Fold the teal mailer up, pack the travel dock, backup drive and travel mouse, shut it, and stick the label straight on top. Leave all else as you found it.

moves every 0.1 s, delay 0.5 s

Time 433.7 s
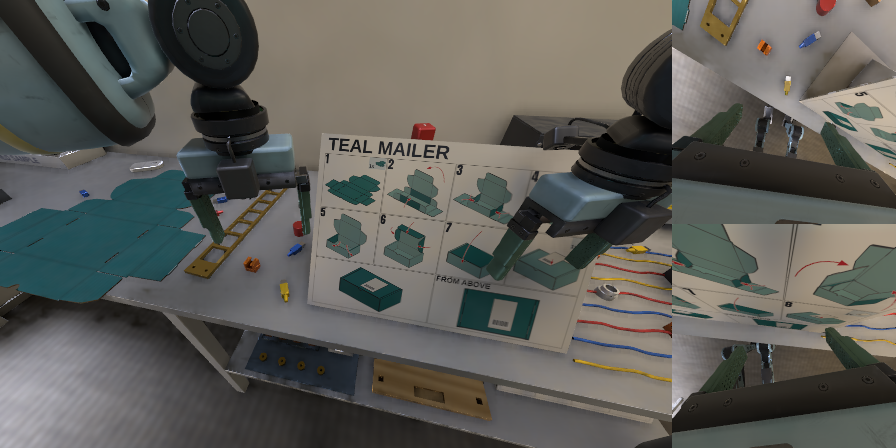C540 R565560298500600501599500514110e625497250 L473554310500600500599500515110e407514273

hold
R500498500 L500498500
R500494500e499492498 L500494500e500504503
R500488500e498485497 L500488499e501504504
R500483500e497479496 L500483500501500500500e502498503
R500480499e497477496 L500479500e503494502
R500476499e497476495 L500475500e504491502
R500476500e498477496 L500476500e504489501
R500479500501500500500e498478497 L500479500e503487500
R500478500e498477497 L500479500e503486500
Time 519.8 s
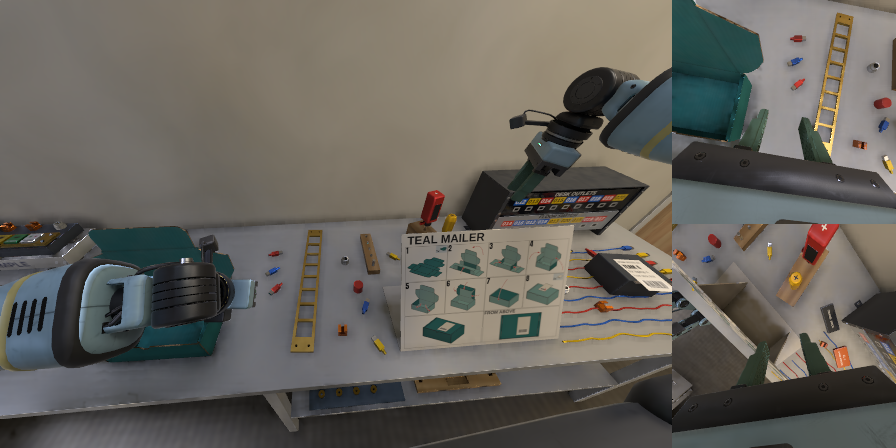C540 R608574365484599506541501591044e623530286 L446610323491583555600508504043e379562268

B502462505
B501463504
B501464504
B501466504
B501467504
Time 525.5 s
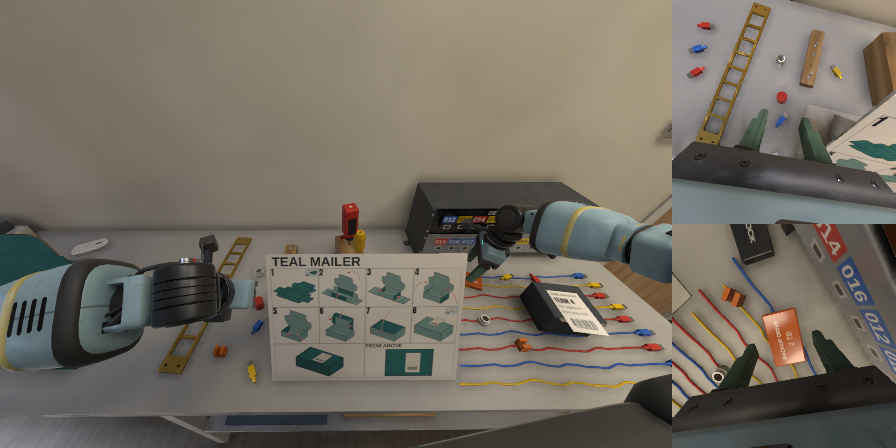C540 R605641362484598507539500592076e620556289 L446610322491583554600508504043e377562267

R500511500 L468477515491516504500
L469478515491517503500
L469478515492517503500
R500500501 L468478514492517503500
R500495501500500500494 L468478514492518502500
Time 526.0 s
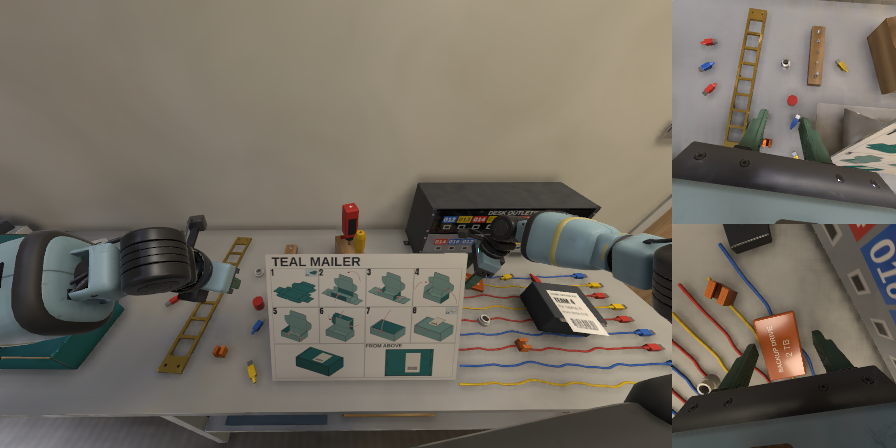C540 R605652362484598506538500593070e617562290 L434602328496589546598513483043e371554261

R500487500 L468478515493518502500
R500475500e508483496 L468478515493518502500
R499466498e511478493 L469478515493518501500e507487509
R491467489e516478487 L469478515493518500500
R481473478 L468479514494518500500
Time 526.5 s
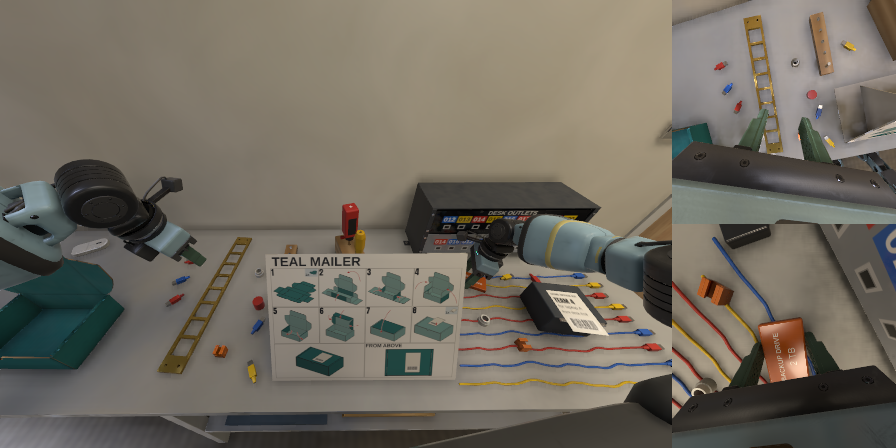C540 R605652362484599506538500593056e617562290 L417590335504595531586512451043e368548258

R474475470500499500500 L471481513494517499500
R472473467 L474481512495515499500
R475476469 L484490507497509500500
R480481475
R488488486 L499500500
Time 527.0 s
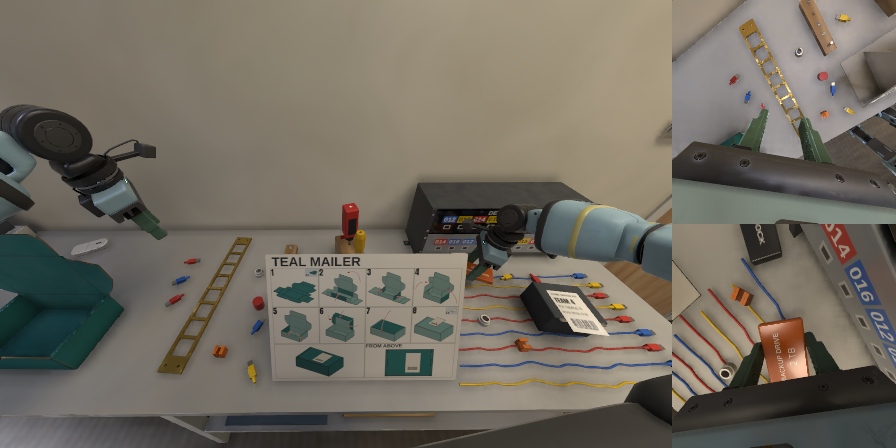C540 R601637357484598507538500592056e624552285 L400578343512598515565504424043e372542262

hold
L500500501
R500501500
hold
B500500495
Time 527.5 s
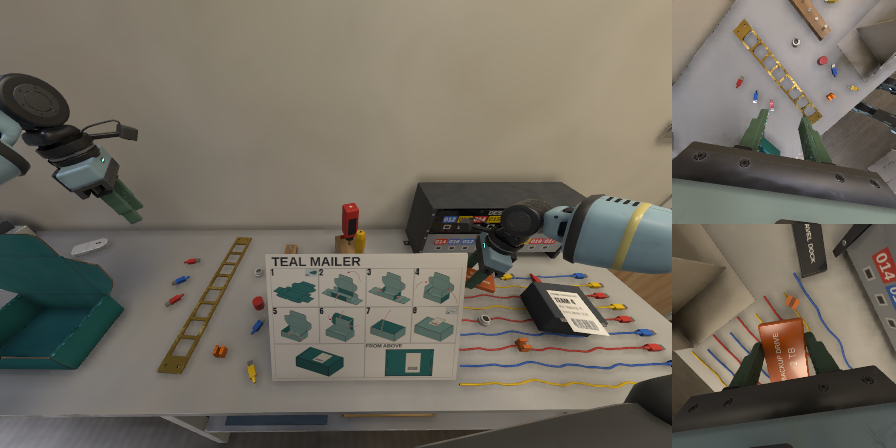C540 R589626344484598507537500593056e632547275 L393572346515599509553499415043e377539267

B500499486
B501497474
B501496464
B501495455
B501494447
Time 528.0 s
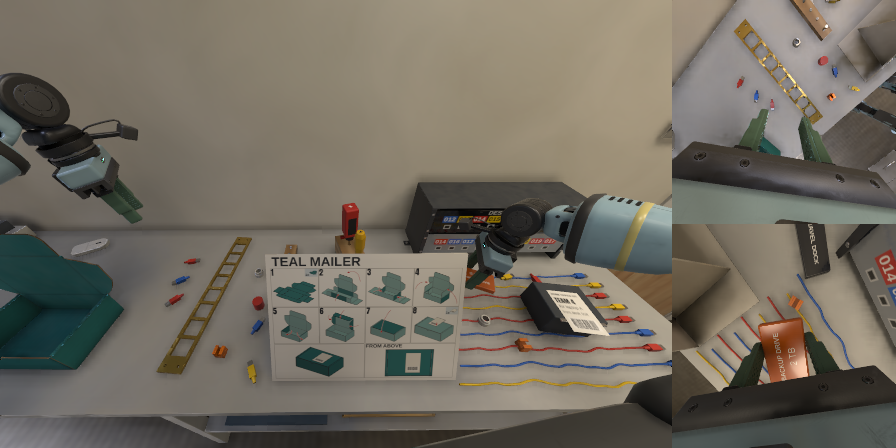C540 R589626344484598506537500593056e632547275 L393572346515599509554500416043e377539267

B502493440
B502493433
B502492427
B501492423
B501491421
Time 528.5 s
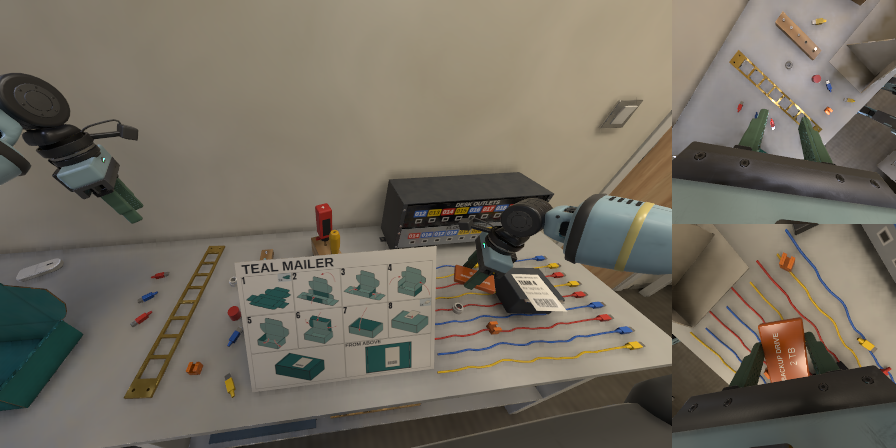C540 R589626344484598506537500593056e632547275 L393572346515599509554500416043e377539267

B502491420
B502491420
B502492422
B502492424
B501492429
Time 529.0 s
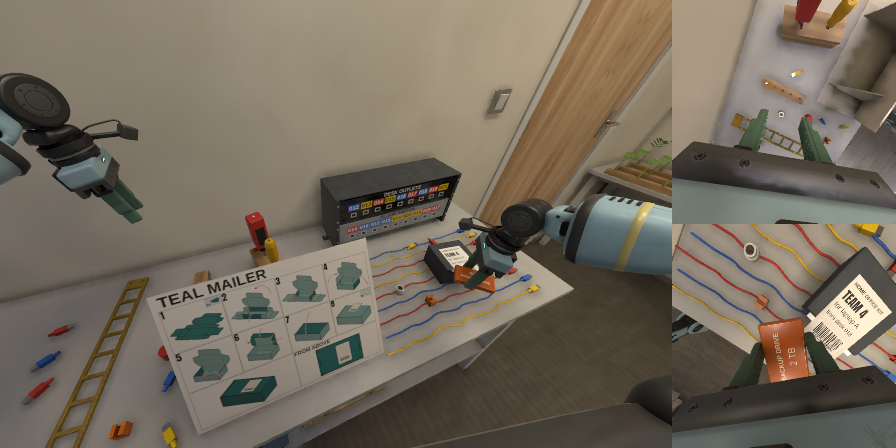C540 R589626344484598506537500593056e632547275 L393572346515599509554500416043e377539267

B501493434
B501494442
B502495450
B501495458
B501496467
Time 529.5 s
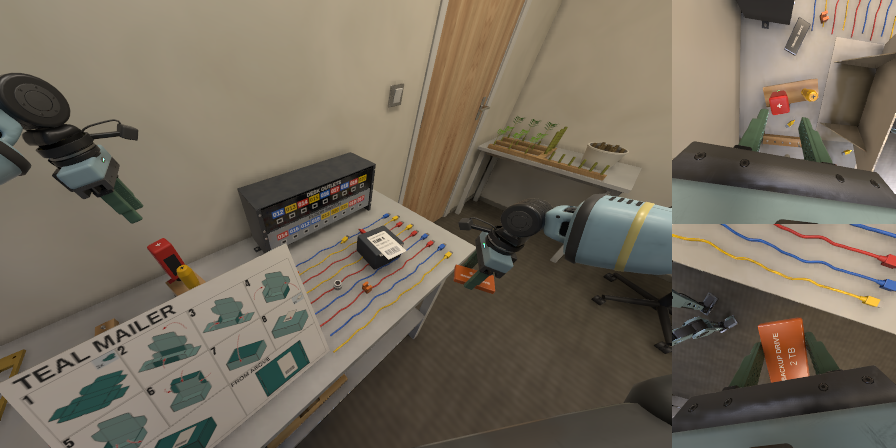C540 R589626344484598507537500593056e632547275 L393572346515599509554500416043e377539267

B501498478
B500499489
hold
hold
hold
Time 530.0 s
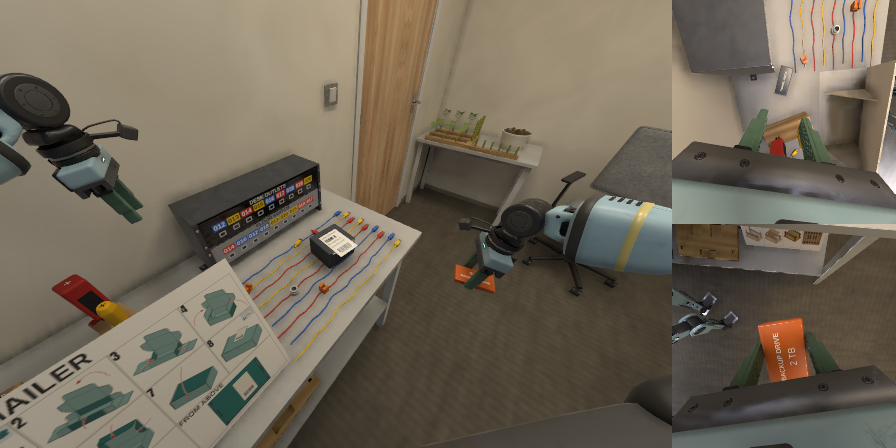C540 R589626344484598506537500593056e631547275 L393572346514599509554500416043e377539267

hold
hold
Le500494499
Le500487498
Le500485497
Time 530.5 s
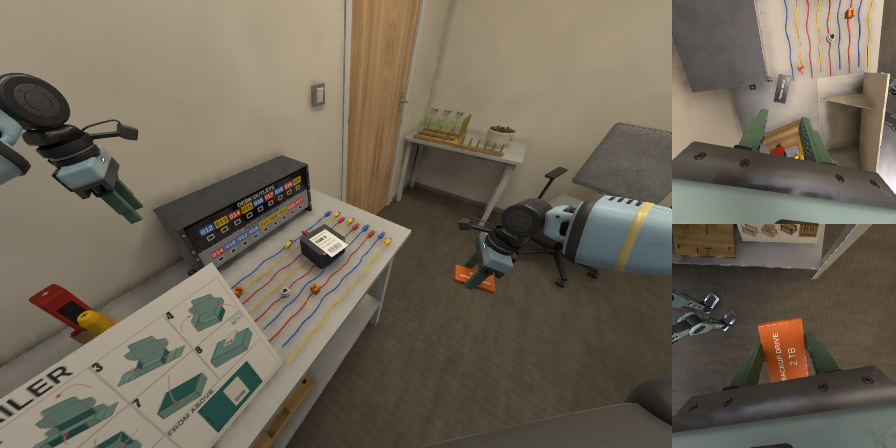C540 R589626344484598506537500593056e632547275 L393572346514599509554500416043e377539267

Le500486497
L501500500e501486498
Le502486499
Le503484499
L500501499e502486497
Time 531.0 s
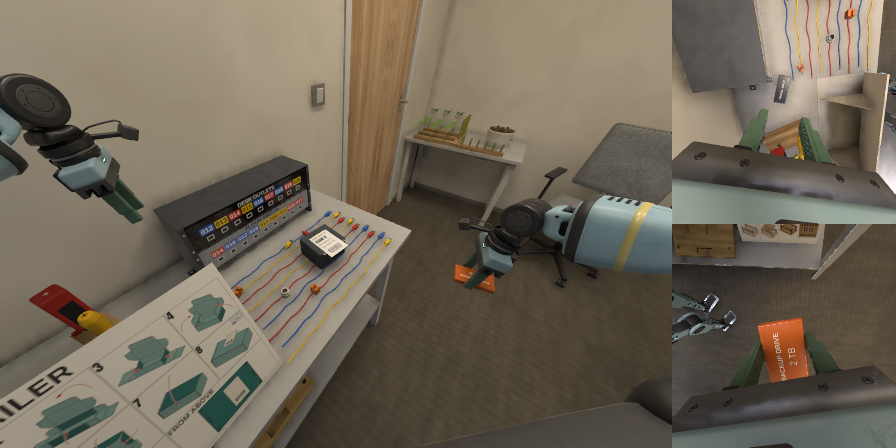C540 R589626344484598506537500593056e631547276 L393573347514599509554500416043e377535267

Le502487497
hold
L500500500
hold
hold
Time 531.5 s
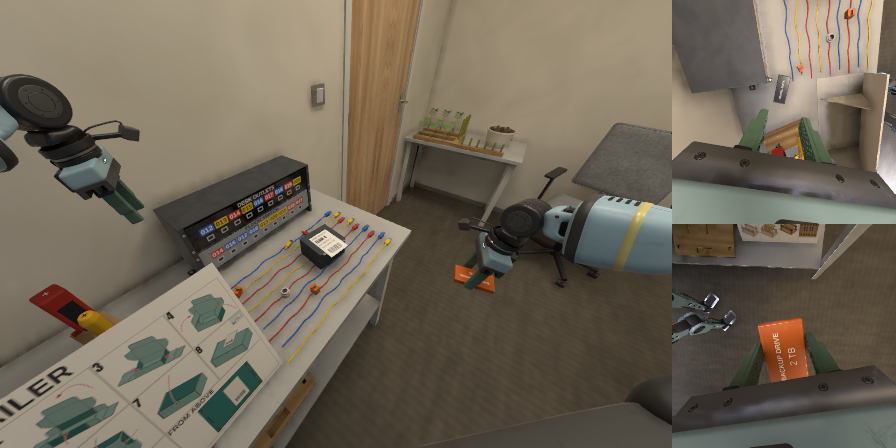C540 R589626344484598506537500593056e631547276 L393573347514599509554500416043e378527265

hold
L500516500
L500533499500500500524
L499545499e494517500
L499548499e496515502
L500551498
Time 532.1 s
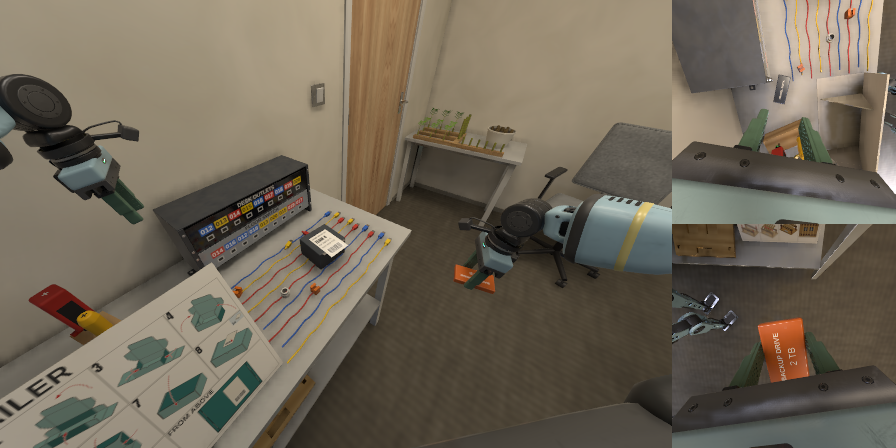C540 R589626344484598506537500593056e631547275 L393572346514599509554500416043e378525265

L500550499
L500552499
L500551499500500499500e501521504
L500551499e503521505
L500550499500499500500e504522506
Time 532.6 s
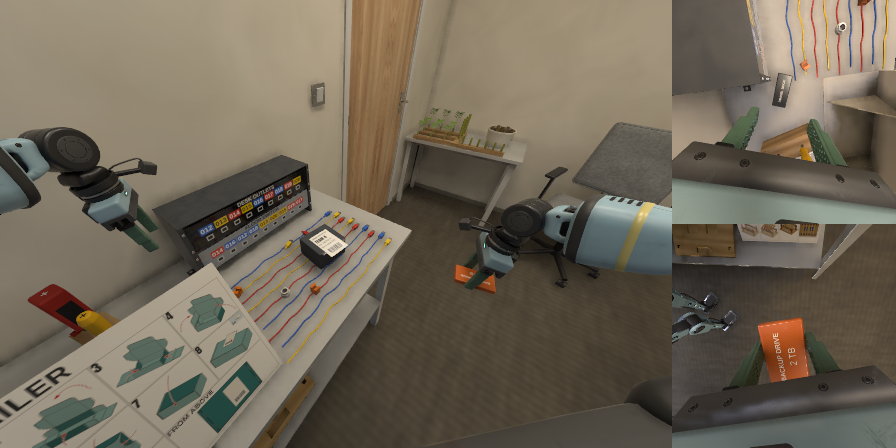C540 R589626344484598507537500593056e632547275 L393595346514599509554500416067e375534265

L500549498e504524506
L500545499e506522506
L500536500
L500527500
L501515499
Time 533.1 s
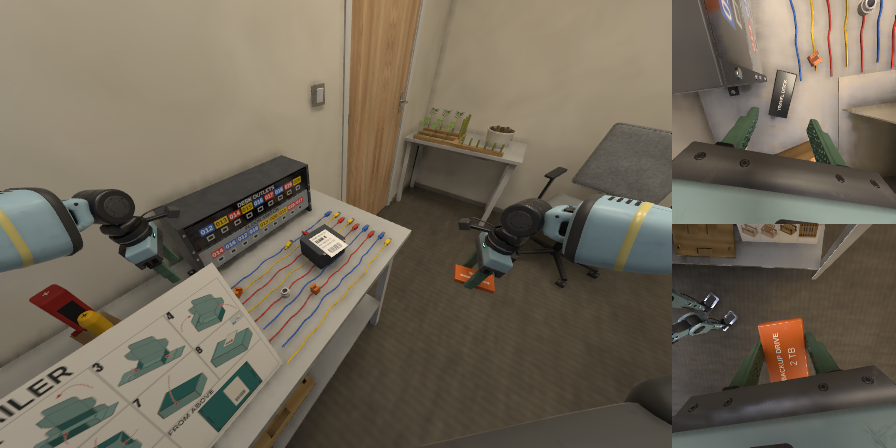C540 R589626344484598506537500593056e631547275 L393623346515599509554500416067e376546268

L500504500
hold
hold
hold
hold
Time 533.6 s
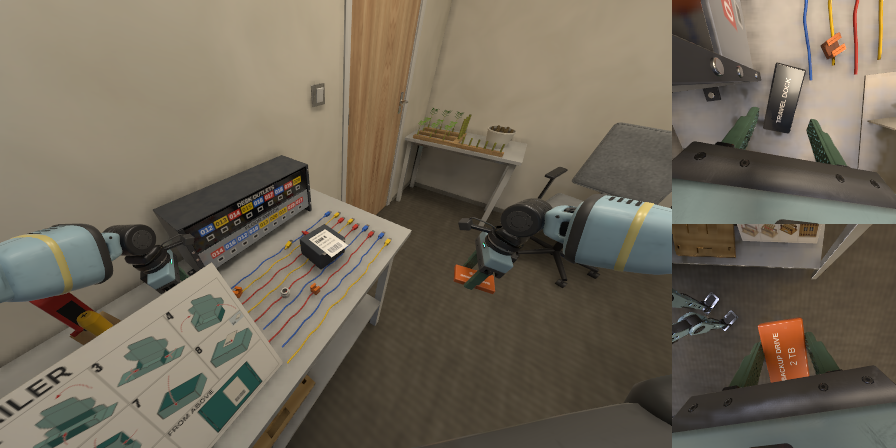C540 R589626344484598506537500593056e632547275 L393641345514599509554500416067e379556270

hold
L499499499
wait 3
R487497494500507500500 L500514502
R473493487500513499500 L499527504
R465491484501516499500 L499528503
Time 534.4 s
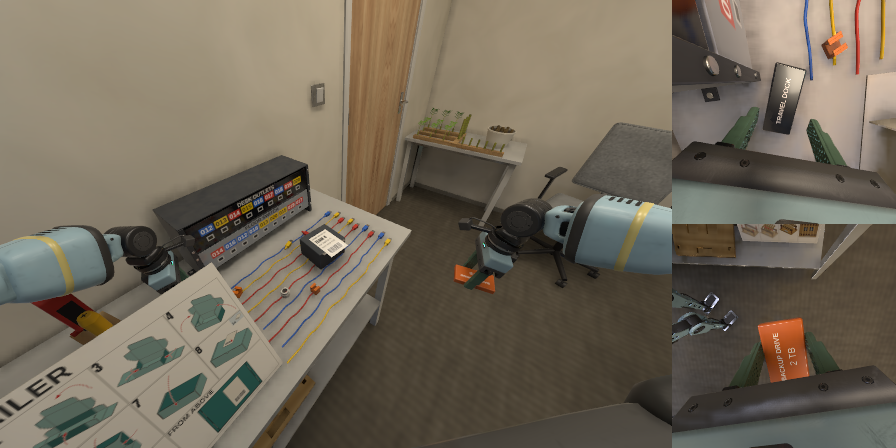C540 R589626344484598506537500593056e631547275 L392640345514599509554500416067e379555270

R463490483501518500500 L499520502501500499475
R463491482501518500500 L499511500
R463491482500518500500e492493511
R463491483501519500500e489492514
R463491483501519501500e486493516 L501500500
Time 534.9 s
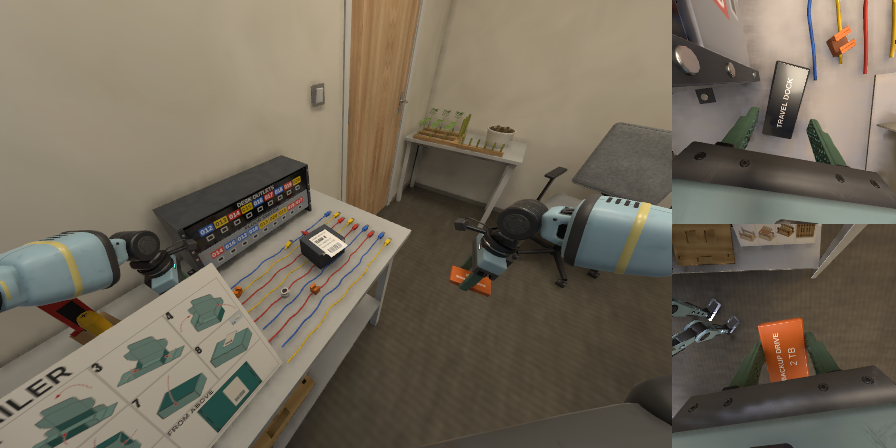C540 R582624340486599509549499587056e631546275 L392648346514599509554500416067e382561272

R463491483501518501500 L501495500500500500495
R463491482501518501500 L500487500
R463491482501518502500 L499474500e492481497
R463491483502518502500 L500464499500499500500
R464491483502519502500 L503461495499495501500
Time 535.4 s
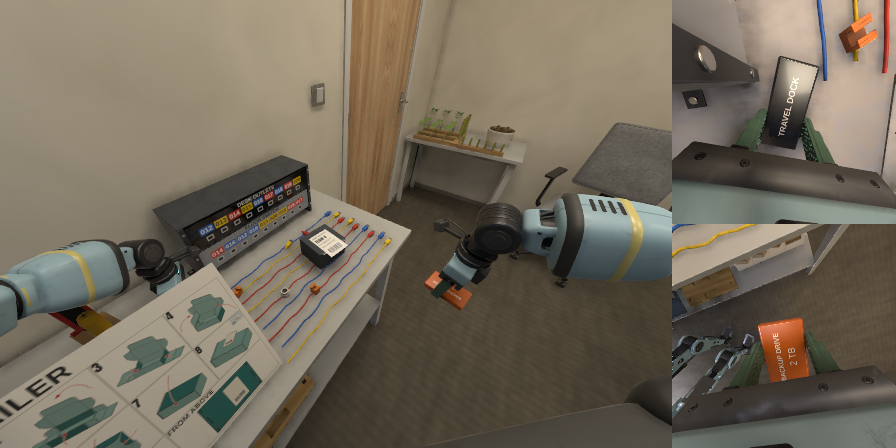C540 R561619331490598516575497566056e627543281 L392651346515598510554500416047e383563272

R464491483502518502500e468493524 L507462491499491501500
R467492484502517502500e467492522 L509459488499487501500
R471493486502514502500 L510454487499485500500
R483496492501508501500 L510451486499484500500e489470484
R495500497500503501500 L510452485499484501500e492470486
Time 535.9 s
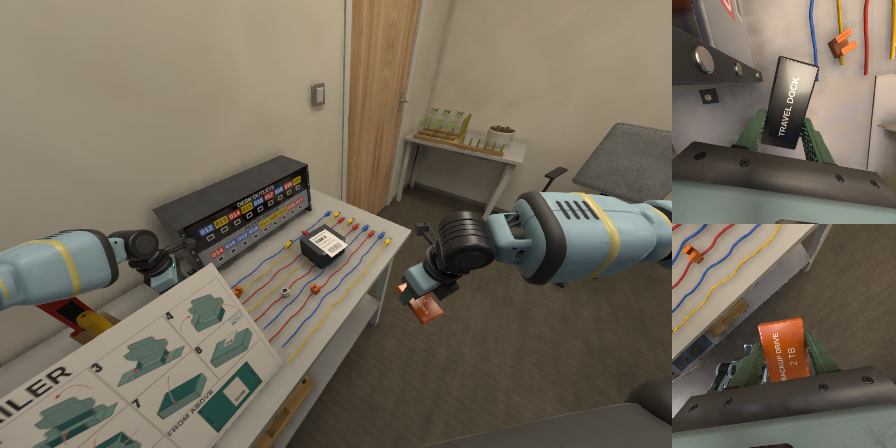C540 R541614322493597522593498538056e615541293 L392639346514598510556500417047e378554269

L511451486499484501500e493473485
L511452486499484500500e495475486
L510452486499484500500e496477486
L510452486499485500500e498477488
L511451486500485500500e499477486
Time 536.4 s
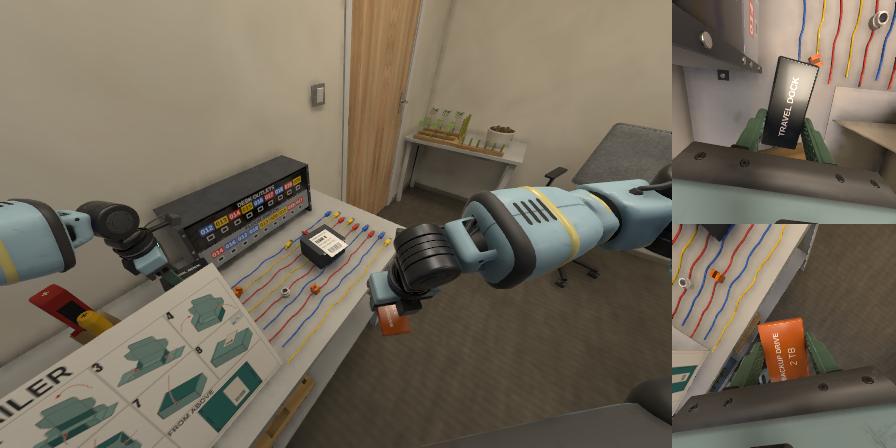C540 R527611316496597526599500515056e604539301 L397616339510599512575500434047e371538261

R500500500 L511452485500484500500
L513454483500484500500
L516458479500484500500
L521471471501484500500e500483486
L526485464501484500500e497491486
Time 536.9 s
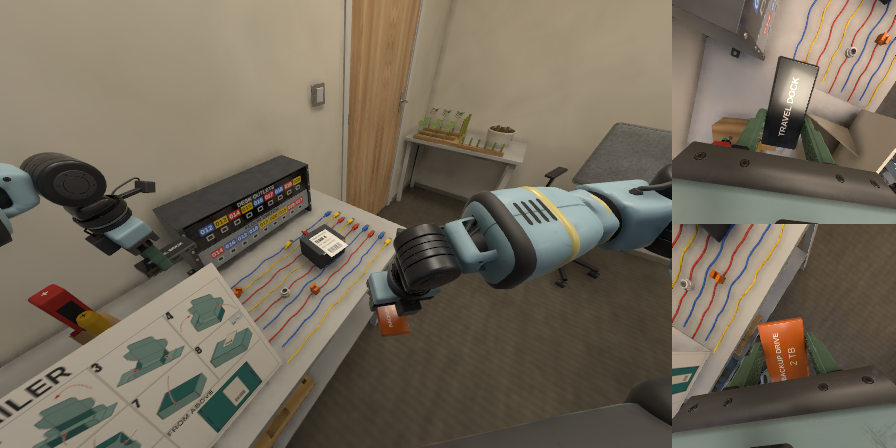C540 R527611316496597526599501515056e604539301 L403589331506599513591500459047e369525253

L528499461501485500500e494502489
L527508463501485500500e495503492
L524512467500487499500e498500495
L520510474500490499500
L511506485500494499500
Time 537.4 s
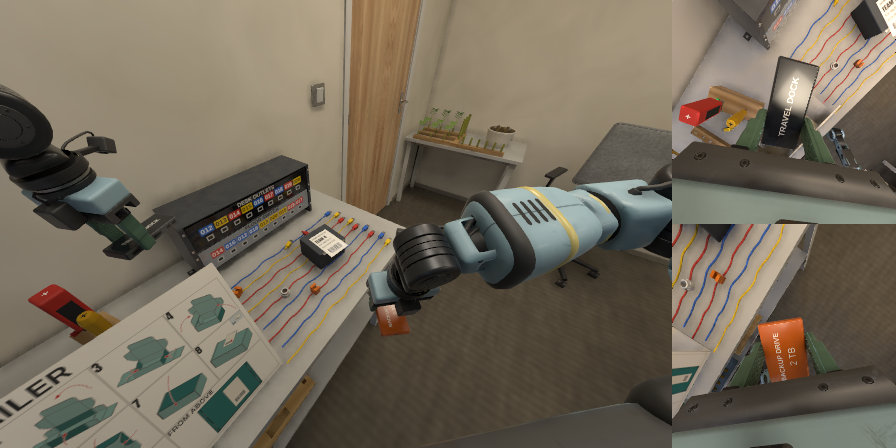C540 R527611316495597526599501515056e604539301 L412569319501599516599501488047e368517245

L504502495
hold
L500500500500500500500
hold
hold
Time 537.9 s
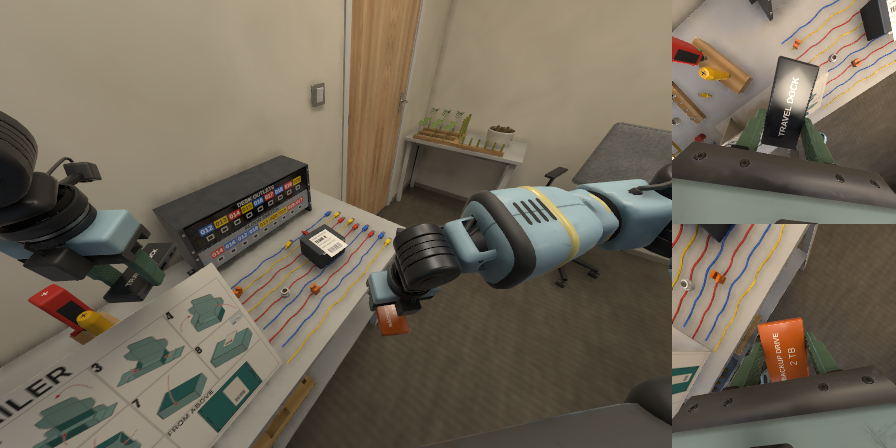C540 R527611316496597526599501515056e604539301 L425573302498598517599500511047e367517243

B498502502
B496506504
B493510508
R499499499500501499500 B489514511
B486518514
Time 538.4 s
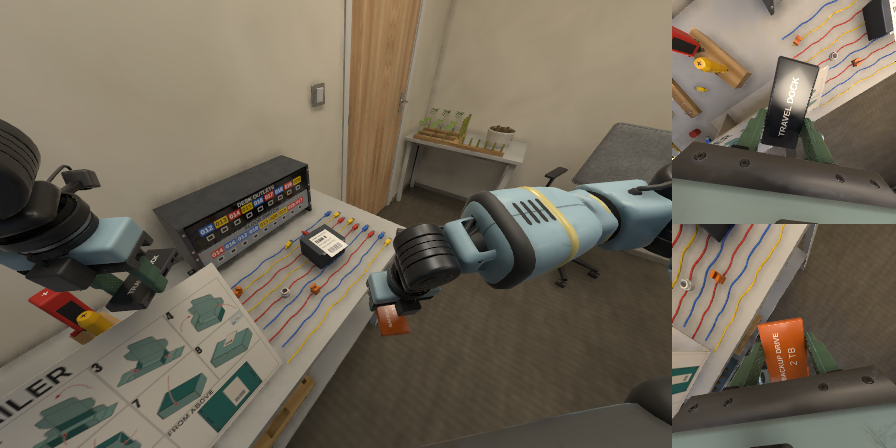C540 R527611316496597526599501515056e604539301 L425573301498599517599500512047e367517242

B484522516
B482525518
B479528521
B477530523
B475533525
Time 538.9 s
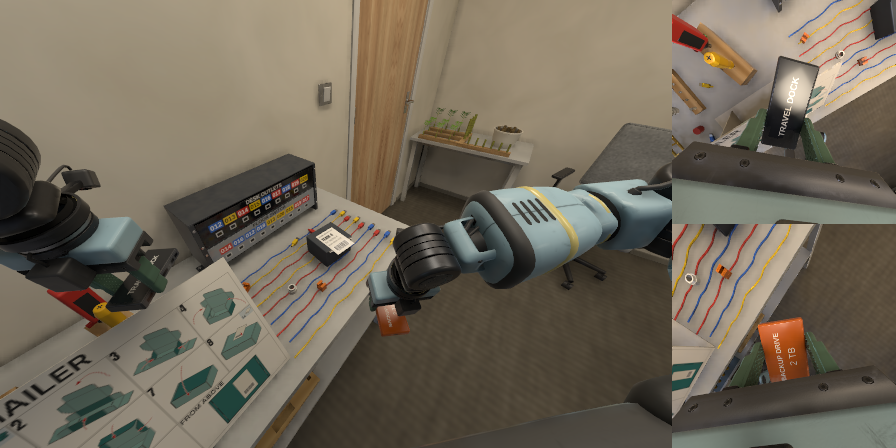C540 R527611316496597525599500514056e602538300 L425573301498599517599500512047e365517240

B474535526
B472536527
B471537528
B471537529
B472537529
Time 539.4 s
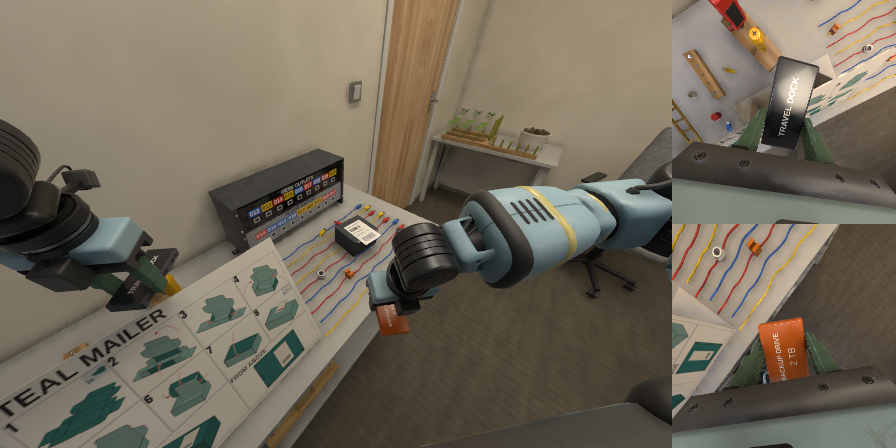C540 R527611316496597525599500514056e601538300 L425573301498599517599500512047e365517239

B472537528
B472536528
B473535527
B475533525
B476532524
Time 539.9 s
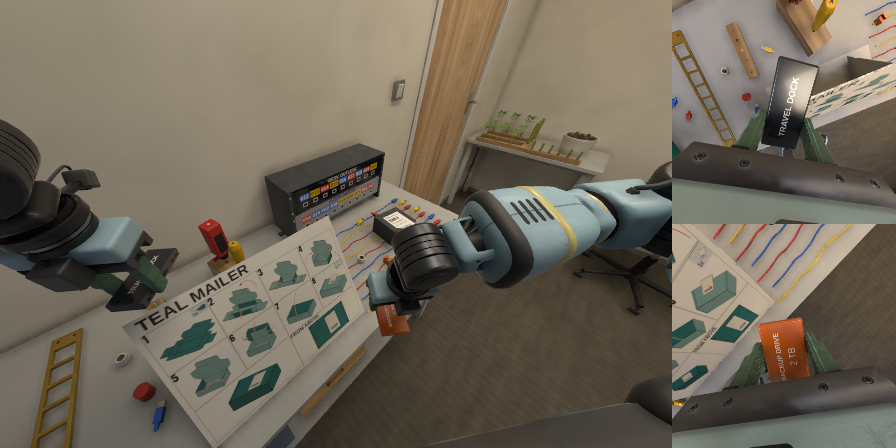C540 R527611316497597526599500514056e601538300 L425573301498598517599500512047e365517239

B478529522
B480526520
B483522517
B486519514
B489516512
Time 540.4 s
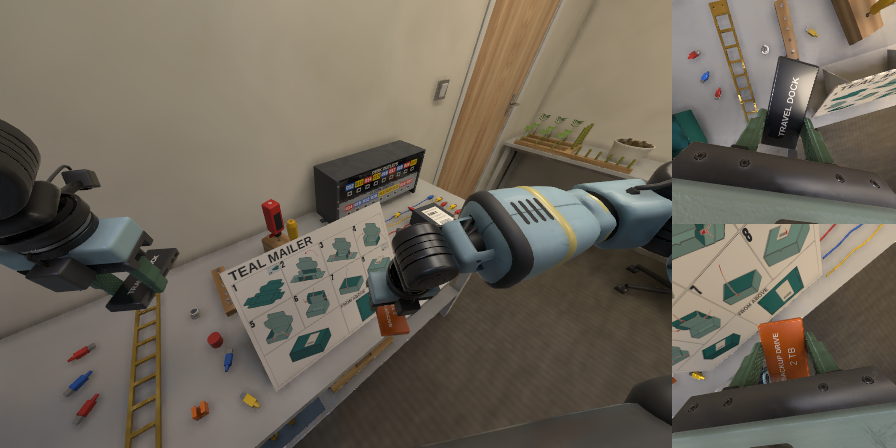C540 R527611316497597526599500514056e601538301 L425573301498598517599500512047e365517240

B491512509
B494507506
B498503502
B500502501
B499504502
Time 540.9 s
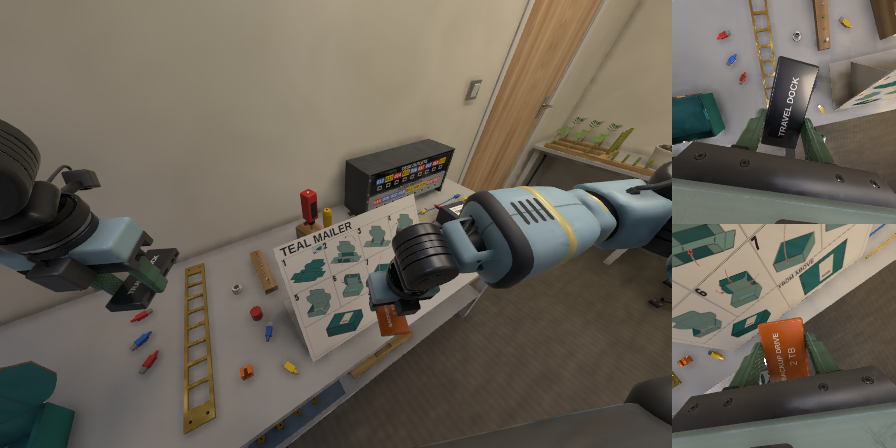C540 R527611316497597526599500514056e602539301 L425573301498598517599500512047e366517241

B498508505
B497512508
B496516510
B495519511
B494522513
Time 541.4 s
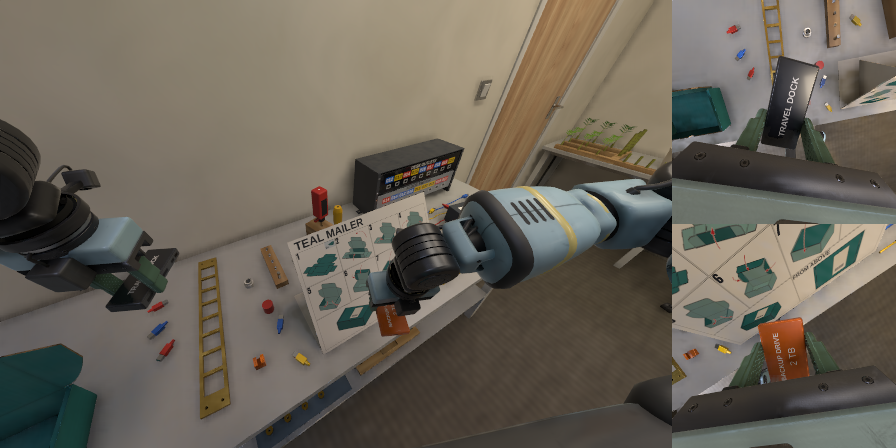C540 R527611316496597526599500514056e602538301 L425573301498599517599500512047e366517242

B493524515
B493527517
B492530518
B491532519
B491534521
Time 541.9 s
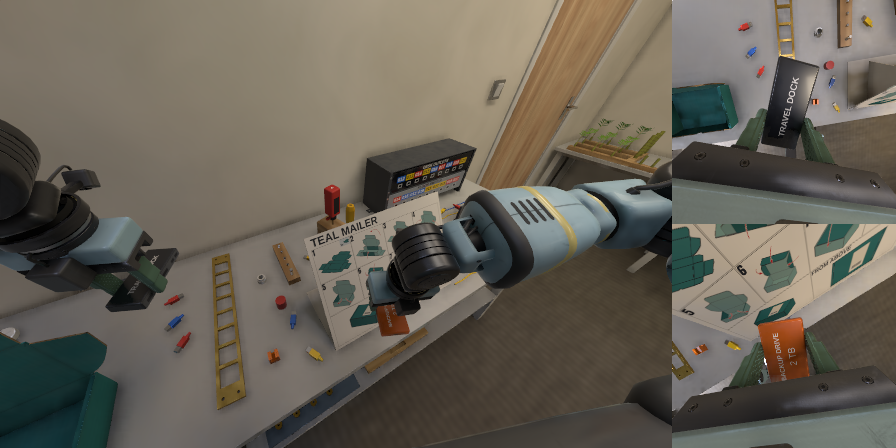C540 R527611316496597525599500514056e601538301 L425573301498599517599500512047e365517241

B491535522
B490536523
B489538523
B489539524
B489539524
